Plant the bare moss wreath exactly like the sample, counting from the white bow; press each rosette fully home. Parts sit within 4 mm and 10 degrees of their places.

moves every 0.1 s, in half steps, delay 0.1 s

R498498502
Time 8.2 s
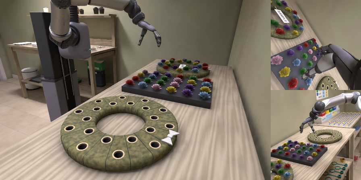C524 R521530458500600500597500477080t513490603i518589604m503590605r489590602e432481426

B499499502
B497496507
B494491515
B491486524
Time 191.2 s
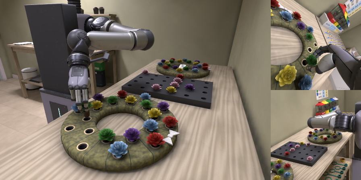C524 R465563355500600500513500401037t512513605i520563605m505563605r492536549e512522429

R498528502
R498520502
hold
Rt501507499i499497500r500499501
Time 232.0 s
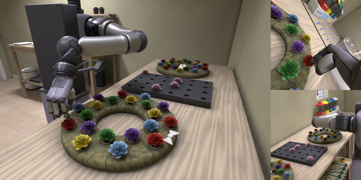C524 R455566343500600499490499400000t518537568i515538603m505536563r492533555e504523422

Ri499504502
hold
Ri499505502
Ri499506502
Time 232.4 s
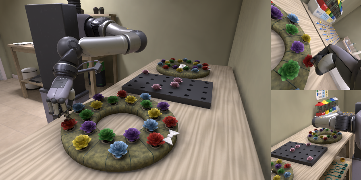C524 R455566342500600498490498401000t518537568i515536603m505536563r492533555e504523422

R500528508
R500510508
R502492510i498509503
R516480525502494500500i498509503
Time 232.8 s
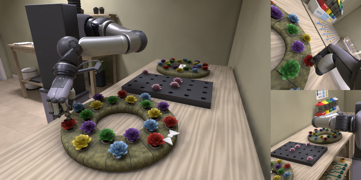C524 R455566343500600499490499401000t518536568i515537604m505536563r492533555e504523422

R531472544500488500500i499506502
R543474562500482500500i500501500
R546486568500482500500i501497499
R536504551500486500500i501497499
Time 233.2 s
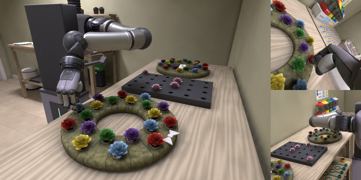C524 R461563350500600499497499400000t518537568i514543605m505536563r492533555e509520426

R522518532500492500500i500497499
R509530514
R501538506
R501536504
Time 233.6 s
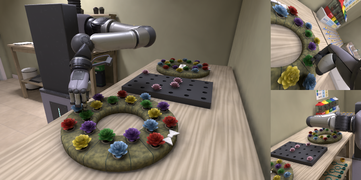C524 R464566355500600499502499400000t518537568i515539604m505536563r492533555e514518430

R499534504
R499532506
hold
R500532508506500501500i499504502
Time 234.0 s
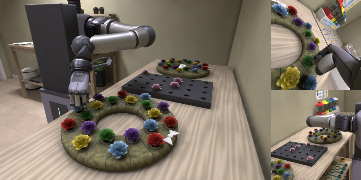C524 R464566354500600497502497400000t518537568i515537603m505536563r492533555e514519430

hold
Ri499505502
R500528508
R500512508i499507502
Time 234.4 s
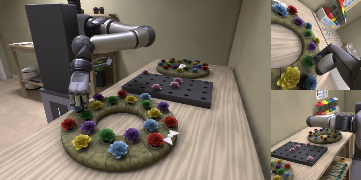C524 R464566354500600498502498400000t518537568i515536603m505536563r492533555e514519430

R496492511504498499500i499506502
R483480524504490499500e498506498
R464474541502482500500i499505502
R450476559500476500500i500502501
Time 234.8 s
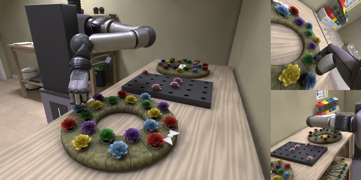C524 R463565357500600500505500400000t518537568i514541605m505536563r492533555e514519430

R444486562500474500500i500499500
R458502549498480500500
R474516529500488500500
R491530514
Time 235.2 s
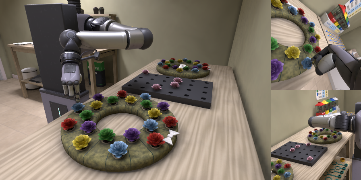C524 R455563366500600499519499402000t518537568i514541605m505536563r492533555e511521427

R495538507
R499534504
R499534504
hold
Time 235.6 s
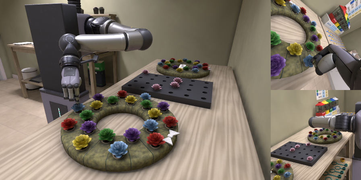C524 R455566366500600498520498402000t518537568i515538604m505536563r492533555e510521427

R497532507
hold
Ri499505502
hold
R498528509i499506502
R498512509i499506502
R502492508504498501500i499506502
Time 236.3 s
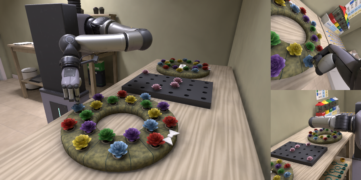C524 R455566366500600497520497402000t518537568i515537604m505536563r492533555e510522427

R523482511504488501500i499506502
R547474518502478500500i499505501
R569476523500468500500i500501500
R574486526500466500500i500498499
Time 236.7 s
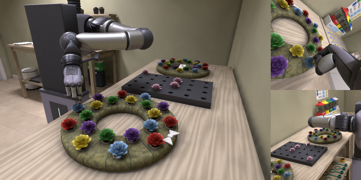C524 R457565367500600500524500403000t518537568i514543605m505536563r492533555e512520428

R558502520500472500500i500499500
R534516513500484500500
R514530507500492500500
R503536503
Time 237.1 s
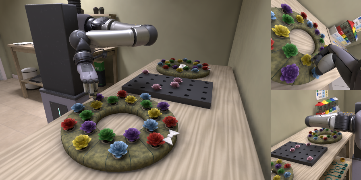C524 R468563371500600500541500409000t518537568i515539604m505536563r492533555e516517433

R500532502
R499532504i500501500
hold
hold
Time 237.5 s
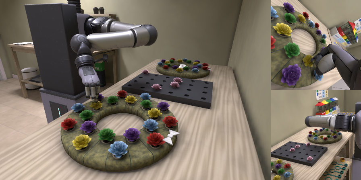C524 R469566370500600498543498410000t518537568i515538604m505536563r492533555e516517433

Ri499506502
hold
Ri499507503
R500526508
R499510506i499504501
R499494513i499505502
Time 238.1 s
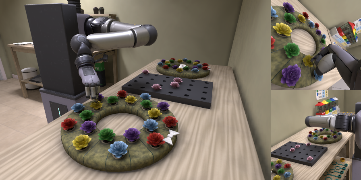C524 R469566370500600498543498410000t518537568i515538604m505536563r492533555e516518433

R497482531504490499500i499503501
R494474557502480500500i499503501
R490476576500470500500i500501500
R490486582498470500500i500499500
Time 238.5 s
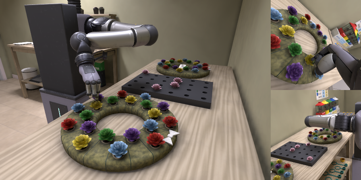C524 R469564374500600500547500412000t518537568i514542605m505536563r492533555e517517433

R494504563500476500500
R496516538500486500500i500498499
R498530517
R497534507
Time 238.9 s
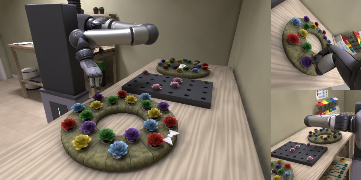C524 R468564385500600499560500420000t518537568i514541605m505536563r492533555e517517434

R499532504
R497530505502500500500i499505502
Ri499506503
Ri499506503
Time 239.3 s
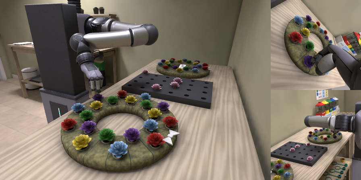C524 R468566385500600498560498420000t518537568i515537603m505536563r492533555e517517434

Ri499505502
Ri499506502
hold
R497524507i499506502
R495508507
R501492506i499507503
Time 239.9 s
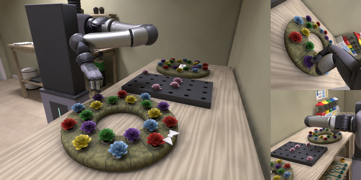C524 R468566385500600498561498420000t518537568i515536603m505536563r492533555e517517434

R522480497502492502500
R548472487500482500500i499505502
R567476479500472500500
R573488477500470500500i500499500
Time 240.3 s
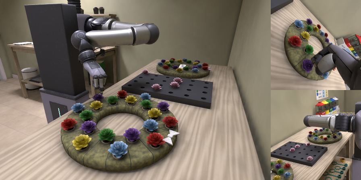C524 R472564384500600500565500424000t518537568i514543605m505536563r492533555e518516435

R555504481500478500500i500498499
R535516490500486500500
R514528497i500499500
R504532501
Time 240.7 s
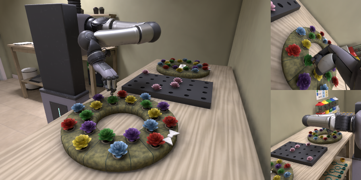C524 R482565381500600500574500433000t518537568i514541604m505536563r492533555e520514439

R500528502
R497530505i500501500
hold
hold
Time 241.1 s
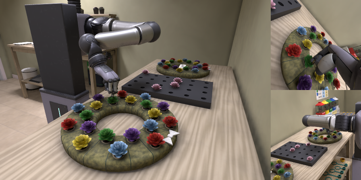C524 R482566380500600499575499434000t518537568i515537603m505536563r492533555e520514439

Ri499502501
Ri499504502
Ri499504502
R494524508i499505502
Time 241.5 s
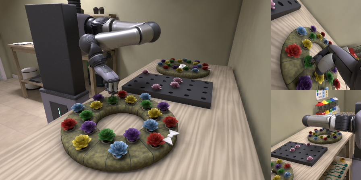C524 R482566380500600499575499434000t518537568i515536603m505536563r492533555e520515439

R495508505i499506502
R498492509502500502500i499506502
R510482526502490500500i499506502
R525474548500478500500i499506502
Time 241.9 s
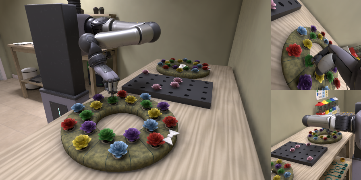C524 R482566381500600500575500434000t518537568i515540604m505536563r492533555e520515439

R536476568498470500500i500501500
R539486571498466500500i500498499
R529504555500474500500
R518516533502484500500i500498499e506486519
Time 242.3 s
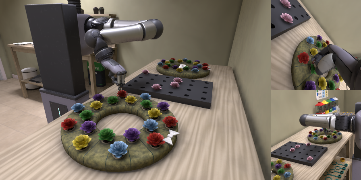C524 R488563391500600499585500448000t518537568i514541605m505536563r492533555e524512445

R505528515i500499500
R501532506
R498530502
R499528504500500500500
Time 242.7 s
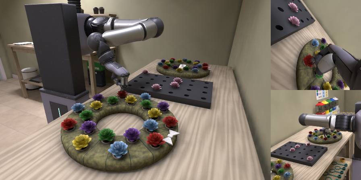C524 R490566394500600499588499452000t518537568i515538604m505536563r492533555e525510447

Ri499503501
R497526505
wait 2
R495508505i499505502
R498492502502502502500i499506502
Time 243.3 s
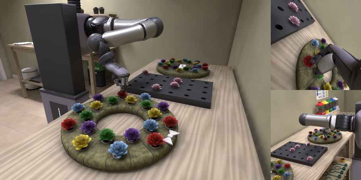C524 R490566394501600498588498452000t518537568i515536603m505536563r492533555e525510447

R511480483502512502500i499506502
R528474461500522500500i499506502
R540476442500530500500i500502501
R544488439500532500500i500499500
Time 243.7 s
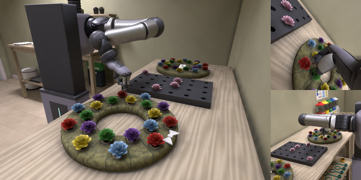C524 R492564391500600500585500447000t518537568i514542605m505536563r492533555e525510448

R534502451498526500500i500497499
R521516473498516500500
R508526490
R502530500
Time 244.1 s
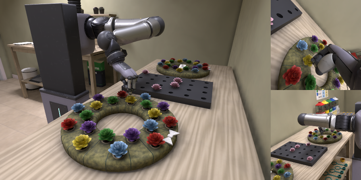C524 R498564382500600500575500434000t518537568i515539604m505536563r492533555e526509450

R498528502
R497526505i500502501
Ri500502501
hold
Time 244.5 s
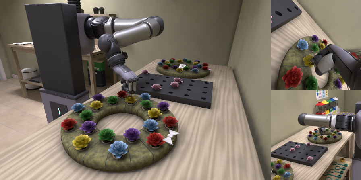C524 R499566381501600498575499434000t518537568i515537603m505536563r492533555e526509450

hold
hold
R497506505i499504502
R500492508502502502500i499505502
R520480516502512500500e510474535
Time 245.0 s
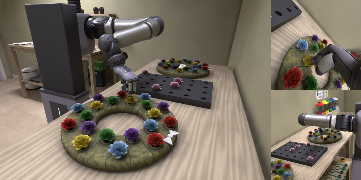C524 R499566381500600499575499434000t518537568i515537603m505536563r492533555e526509450

R547472524500522500500i499505502e517458566
R565476534500530500500i499502501
R570486536498532500500i500501500
R554504529500524500500i500499500
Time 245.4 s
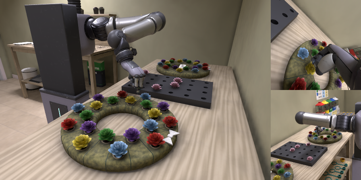C524 R507563385500600500566500425000t518537568i514541605m505536563r492533555e528504459

R533516517500514500500
R514526507500506500500
R504532501
R500528502
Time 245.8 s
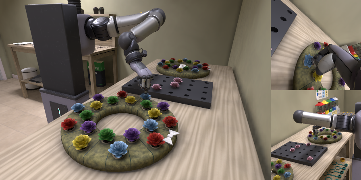C524 R513566388500600500559500419000t518537568i514540604m505536563r492533555e529499467

R497528505
hold
hold
Ri499505502
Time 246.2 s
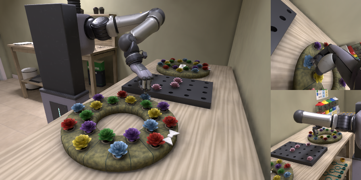C524 R513566387501600498559498419000t518537568i515536603m505536563r492533555e529500467

hold
Ri499506502
R497520505i499507502
R497506505
R498490500i498510503
R499480478502506502500i498510503
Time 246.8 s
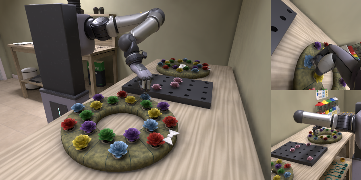C524 R513566388501600499559499419000t518536568i515537603m505536563r492533555e529500467

R497472449500512500500
R494476430500518500500i500501500
R495488423500518500500i500497499
R497504441500514500500
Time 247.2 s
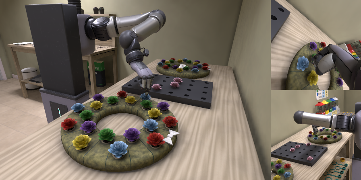C524 R512563381500600500554500416000t518537568i514543606m505536563r492533555e529502463

R498516464
R499526486
R500532498
R498528502
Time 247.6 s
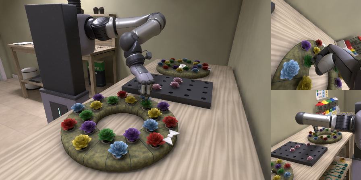C524 R512565372500600500549500413000t518537568i515539604m505536563r492533555e528505457

R497528505i500502501
Ri500502501
hold
Ri499503501
